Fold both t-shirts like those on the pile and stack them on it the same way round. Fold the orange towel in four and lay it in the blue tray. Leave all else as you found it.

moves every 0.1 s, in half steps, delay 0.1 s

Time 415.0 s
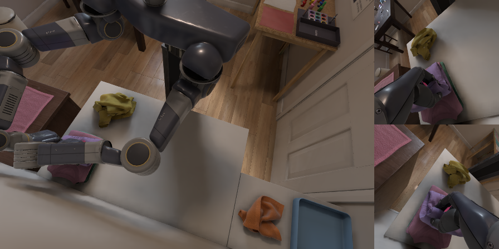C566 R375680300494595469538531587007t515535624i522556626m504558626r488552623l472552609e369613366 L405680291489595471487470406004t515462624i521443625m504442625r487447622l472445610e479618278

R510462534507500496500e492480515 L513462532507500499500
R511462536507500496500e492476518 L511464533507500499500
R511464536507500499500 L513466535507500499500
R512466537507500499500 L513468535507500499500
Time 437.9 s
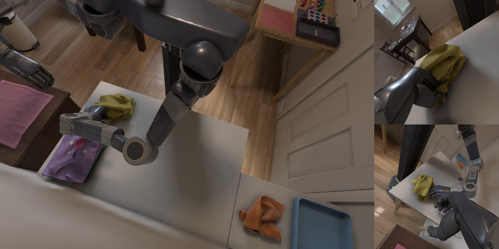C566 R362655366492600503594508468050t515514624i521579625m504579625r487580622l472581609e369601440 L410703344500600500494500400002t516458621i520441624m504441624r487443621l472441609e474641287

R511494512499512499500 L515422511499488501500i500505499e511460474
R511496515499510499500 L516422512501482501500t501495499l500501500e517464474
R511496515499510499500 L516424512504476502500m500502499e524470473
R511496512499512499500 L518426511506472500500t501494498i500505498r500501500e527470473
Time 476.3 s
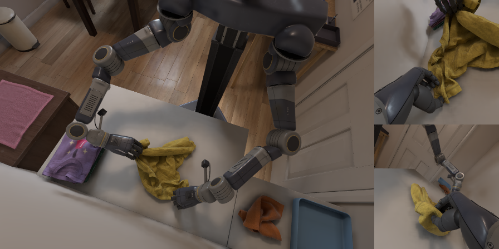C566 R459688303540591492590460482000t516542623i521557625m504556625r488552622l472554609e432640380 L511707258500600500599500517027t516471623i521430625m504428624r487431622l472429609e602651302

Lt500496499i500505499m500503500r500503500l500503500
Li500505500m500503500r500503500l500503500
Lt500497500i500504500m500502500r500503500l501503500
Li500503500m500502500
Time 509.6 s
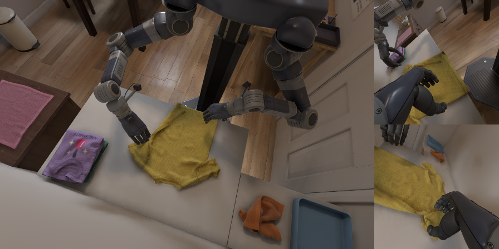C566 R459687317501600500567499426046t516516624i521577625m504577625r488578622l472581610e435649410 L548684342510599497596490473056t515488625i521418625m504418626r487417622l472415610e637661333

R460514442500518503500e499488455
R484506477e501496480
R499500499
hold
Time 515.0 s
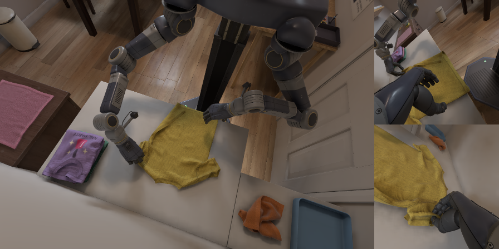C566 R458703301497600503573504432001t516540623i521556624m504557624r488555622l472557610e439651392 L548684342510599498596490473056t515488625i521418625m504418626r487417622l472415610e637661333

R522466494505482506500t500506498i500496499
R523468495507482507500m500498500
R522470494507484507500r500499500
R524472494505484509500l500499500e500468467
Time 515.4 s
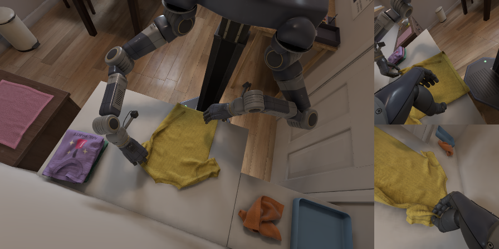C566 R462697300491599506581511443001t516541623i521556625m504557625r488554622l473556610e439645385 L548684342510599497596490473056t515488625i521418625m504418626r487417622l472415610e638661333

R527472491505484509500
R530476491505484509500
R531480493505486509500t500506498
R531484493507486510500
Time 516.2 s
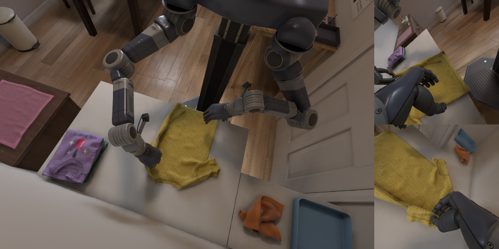C566 R475690296474596510589528465001t516541623i521556625m504557625r488552622l473555610e445636370 L548684342510599498596490473056t515488625i521418625m504418626r487417622l472415610e637661334

R537502493505484514500
R536504492505484514500e529480460
R536508492504484513500
R534512493502484511500
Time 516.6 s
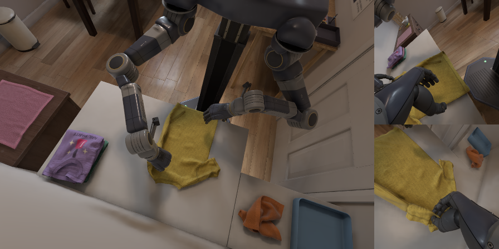C566 R483691293463592510589538477001t516541623i521556625m504557625r488552622l473555610e451633363 L548684342510599497596490472056t515488625i521418625m504418626r487417622l472415610e637661334

R533516494502484511500
R530518494502486511500
R529522496501488510500
R527526497500488508500
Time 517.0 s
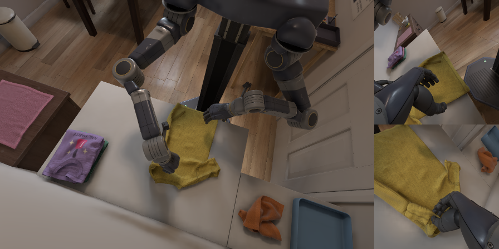C566 R489696292454589507588546487001t516541623i521556625m504557625r488552622l473555610e457633358 L548684342510599498596490473056t515488625i521418625m504418626r487417622l472415610e637661334

R524526497501488507500
R521526497501490504500
R513516499500494503500
Rm500498499
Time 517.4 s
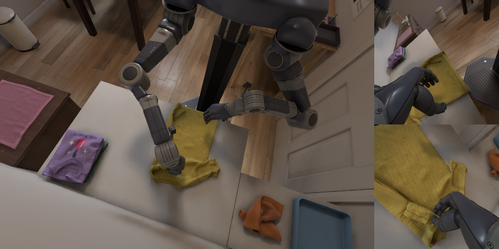C566 R493701291450587504586550494001t516541623i521556625m504557625r488552622l473555610e462635355 L548684342510599498596490472056t515488625i521418625m504418626r487417622l472415610e638661334

hold
hold
hold
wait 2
L468500510497500494500
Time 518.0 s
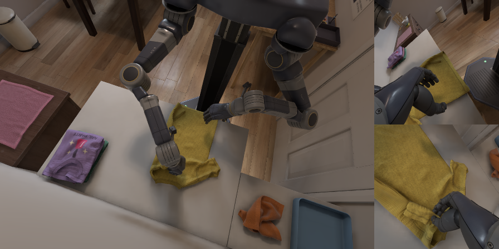C566 R493701291450587504586550494001t516541623i521556625m504556624r488552622l473555610e462634355 L548684342510599498596490473056t515488625i521418625m504418626r487417622l472415610e638661334

L435500518496500490500t500501500
L420500519496500487500
L420500516495500488500
L423500519495500488500
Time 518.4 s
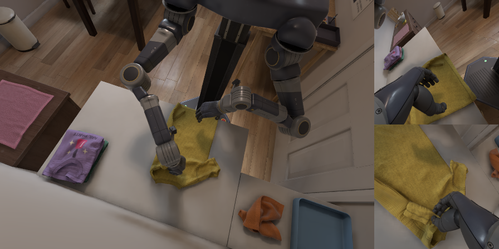C566 R493701291450587504586550494001t516541623i521556625m504556624r488552622l473555610e462634355 L535685344518598495594481473056t515489625i521418625m504418626r487417622l472415610e615659319

L423500519495500488500i500499500m500499500r500499500l500499500
L424502518495500488500
L423502516496500490500t500501500i500499500e397468483
L423502513498500491500
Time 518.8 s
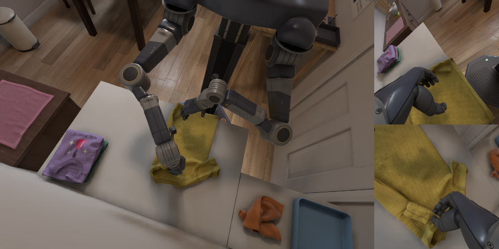C566 R493701291450587504586550494001t516541623i521556625m504556624r488552622l473555610e462635355 L519685347527596492592471474057t515489625i521417625m504417626r487416622l472414610e591653312

L424504512498502491500t500501500i500499500m500499500r500499500
L426510511497502494500
L427518509499500496500t500501500i500499500l501499500
L433530507499500496500
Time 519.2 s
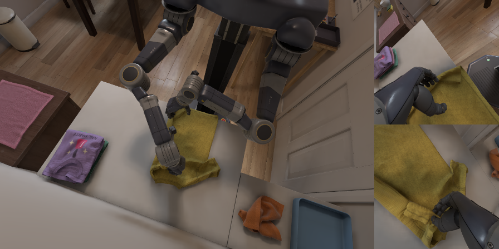C566 R493701291450587504587550494001t516541623i521556625m504556624r488552622l473555610e462635355 L502687349534594491590465474059t515490625i521416625m504416626r487416622l472414610e573649314

L446542506497500497500
L470556503e481508515
L494564500
R503500500 L513542496
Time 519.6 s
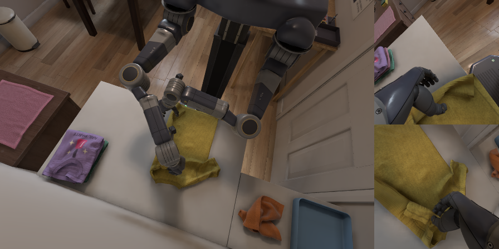C566 R493701291450587504587550494001t516541623i521556625m504556624r488552622l473555610e462634355 L492697350536593490589462474059t515490625i521416625m504416626r487416622l473413610e568650318

R506500500 L524514497
R507498499 L528500498
R507498499 L528498498
R506498500 L528498498
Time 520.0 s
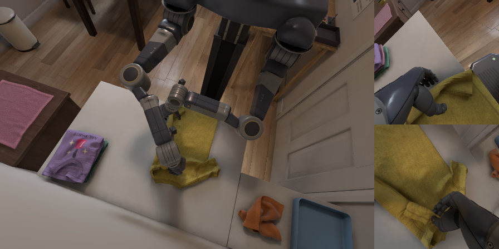C566 R494701290450587504587550494001t516541623i521556625m504556624r488552622l473555610e462634354 L497701349535593490589463474059t515490625i521416625m504416626r487416622l473413610e573653317

R506498500 L526498498
R504498499 L526498498
R504498499 L527500497
R506498500 L527500497
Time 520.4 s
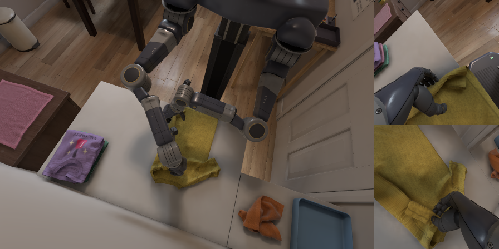C566 R495701290450587504587550494001t516541623i521556625m504556624r488552622l473555610e463634354 L502701348535593490589463474059t515490625i521416625m504416626r487416622l473413610e578655316

R506498500 L526500498
L517500501
hold
hold
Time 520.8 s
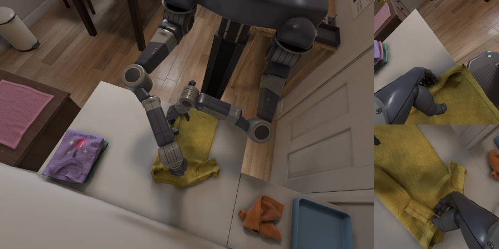C566 R495701290450587504586550494001t516541623i521556625m504556624r488552622l473555610e464634354 L507701348535593490589463474060t515491625i521416625m504416626r487416622l473413610e582656316

hold
hold
hold
R508502500m500499500r500501500 L496462501
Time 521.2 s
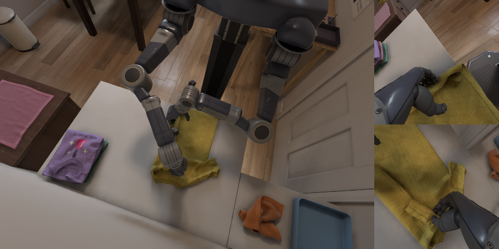C566 R495701290450587504587550494001t516541623i521556625m504556624r488552622l473555610e464634354 L506701348535593490589463474060t515491625i521416625m504416626r487416622l473413610e582656316

R514506501t500501500i500499500m500501500r500504500l499503500 L494428497t500499500m500501500r500502500l500503500e481464482
R517506501499500496500t499491501i500507500m500508500r500511500l499510500 L516426488500496506500i500501500r500501500l500501500e514472479
R517506501498500489500t499491502i500505501m500506501r500508500l501506499 L543444479502492511500r500503500l500502499e556494484
R520504501498500483500t499484501i500513500m500512500r500514500l501513500 L564464469505492514500t500495500i500503500m500502500r500505500l500505499e590514491
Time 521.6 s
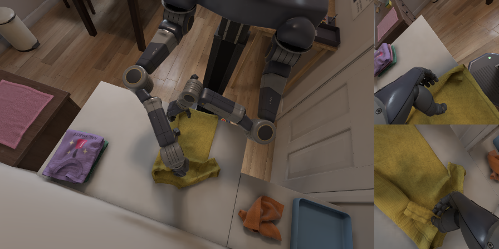C566 R498702289454589503588546494012t515534624i521561625m504562625r488561622l472562609e465636354 L510687345531595491592467477058t515490625i521416625m504417626r487417622l473415610e585651312

R521504502500500479500t500494500i500504500m500503500r500505500l500506500 L575478461505494514500t500499500i500502500r500501500l500501500e606522501
R524502503498500477500t500491500i500508500m500508500r500509500l500510500 L580486457504494513500t500496500i500502500
R527502503498500477500t500497500i500503500m500503500r500503500l500504500 L580492457502494511500t500499500
R530502503498500477500t500494500i500506500m500505500r500505500l500506500e500512506 L578494455502492511500t500501500
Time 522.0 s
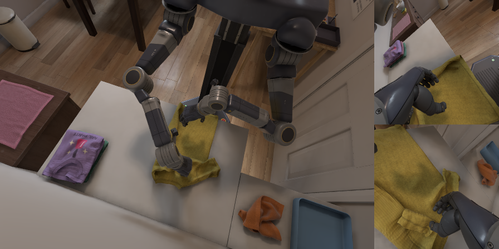C566 R504703289469595502595531494031t515524624i521570625m504570625r488571622l473572609e464640356 L526684336521598495596478480053t515486625i521419625m504418626r487418622l473416609e609657315

R533500500498502477500m500503500 L576496452502490511500t500499500m500501500r500501500l500501500
R533500500497500479500 L572498448501488510500t500500499
R534502499498500480500 L568500444501484507500t500499500l500501500e580510552
R533500497498500483500 L564500436501482507500i500501500m500501500r500501500e569506548
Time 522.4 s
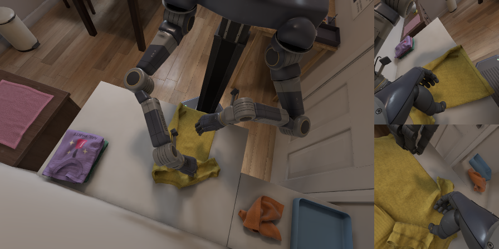C566 R512704289485599501599515493038t515521624i521574625m504573625r488573622l473576609e464643357 L542683325513599498599487489052t515486624i521419625m504419626r487419622l473417610e630661327

R534498496498500486500 L560500432501482507500i500501500r500501500l500501500e555506545
R531492496499500487500 L554502429501482507500t500495500i500503500m500502500e539506540
R530482497499500490500t500499500i500501500m500501500r500502500l500501500 L549502429500482508500t500499500i500502500r500501500l500502500e530502532
R524464497 L546504426498484507500t500496500i500502500m500502500r500501500
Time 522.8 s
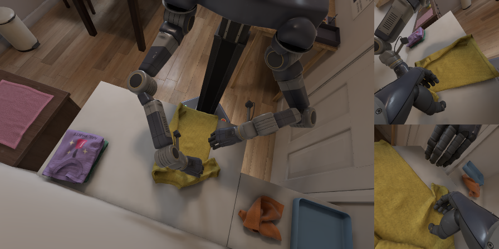C566 R520702288494600500600506493038t515520624i521574625m504574625r488574622l472576609e467644356 L554684309507600500600493503047t515484625i521421625m504421626r487420622l473419610e640662337

R520444501t500496500i500503500m500503500r500504500l500504500 L541504430500484506500t500501500
R509436524501496504500l500503500 L523502457
R498438551501492510500t500496500i500504500m500504500r500503500l500504500e464474511 L508500488499496501500
R493438563499492511500t500497500m500503500r500503500l500503500e458474517
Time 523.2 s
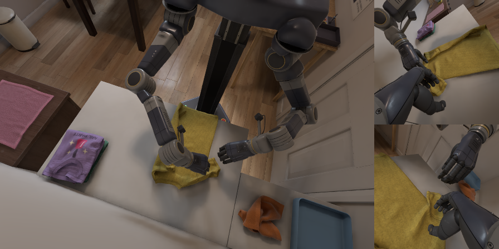C566 R522690292491600500600509496045t515517624i521577625m504577625r488578622l472580609e463640356 L560685299503600501599497510047t515484625i521422625m504422626r488421622l473419609e642663339

R493442561501492510500e465476515 L497498506
R496464537503494506500
R498488513
hold
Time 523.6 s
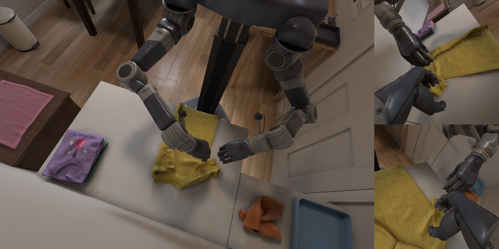C566 R521682300486599500599514500049t514515624i521579625m504579625r488580622l472582609e458636358 L560684299503600500599497511047t515484625i521422625m504422626r488421622l473419609e642663339

R500500503500500500500
hold
hold
hold
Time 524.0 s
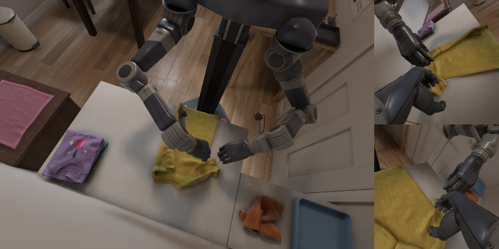C566 R521682300486599500599514500049t514515624i521579625m504579625r488580622l472582609e458636358 L560684299504600500599496511047t515484625i521422625m504422626r488421622l473419609e642663339

hold
hold
L498498504
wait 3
R514500530498486504500t501497500i500503500m500503500r500502500l500503500 L492500497
R529502558498472507500t501496500i500504500m500504500r500504500l500504500 L485502489500496500500r500501500
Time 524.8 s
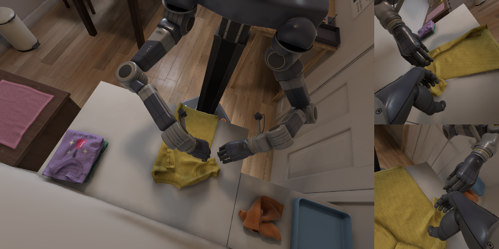C566 R521682301486599500599514501049t514515624i521579625m504579625r488580622l472582609e458637359 L559684299504600500599496511047t515484625i521422625m504422626r488421622l473419609e641662339

R534504569497468508500t500495500i500505500m500505500r500504500l500504500e499500501 L484504488500494503500
R531506569497468508500r500503500e501500499 L485504487500494503500
R531506567498466510500t500496500i500504500m500504500r500504500l500503500e506500495 L484504488499496501500
R532508565498466510500l500503500e512502492 L484506488499496501500
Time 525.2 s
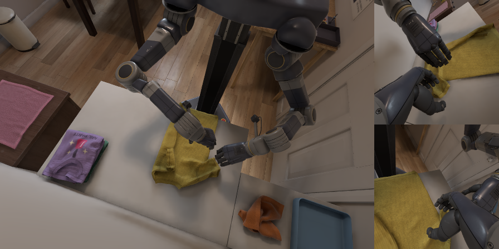C566 R528683315480598493595521525060t515509624i521584625m504584625r488584622l472587609e458637358 L556685296502600501599498514047t515484625i521422625m504422626r488421622l473419609e639663337

R531508564497466508500t500496500i500504500m500504500r500504500l500504499e513498491 L485508487499494501500
R530508562498468507500e515498489 L485508489499494501500
R530508562498468507500t500495500i500504500m500504500r500504500l500504499e518498487 L485510489500494500500
R530508559497466508500t500497500 L485510489500494500500t500499500
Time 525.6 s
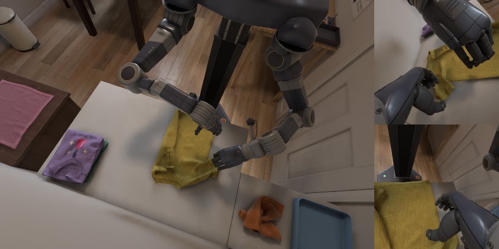C566 R535685328476596486584528547068t515505624i521589625m504589625r488589622l472591609e461637356 L553687293502600500598498518047t515484625i521422625m504422626r488421622l473419609e637663335

R531508561495466507500t500496500i500504500m500504500r500504500l500503499 L485510489499494501500
R534508564494468505500l500503499 L486512491499494501500
R535510565494468505500t500496500i500504500m500504500r500504500l500504498 L486512494499494501500
R534510561494468505500e532498482 L488512492499494501500
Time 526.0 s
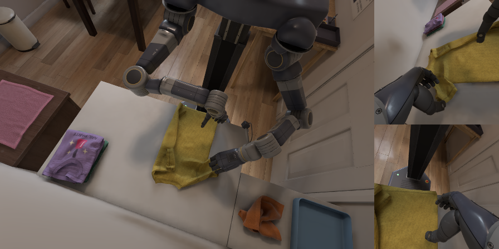C566 R542687341476594476568534565077t515501624i521593625m504593625r487593622l472594607e467637353 L549690290501600500597499523047t515484625i521422625m504422626r488421622l473419609e635664334

R530514557496466504500t500496500i500503500m500504500r500504500l500504498e532494482 L488514492500496503500
R527516551496466504500t500497500i500503500 L486516494
R521518541494468505500t500496500i499504500m500504500r500504499l499506497 L487516495500498500500
R514526530493470504500 L490518495
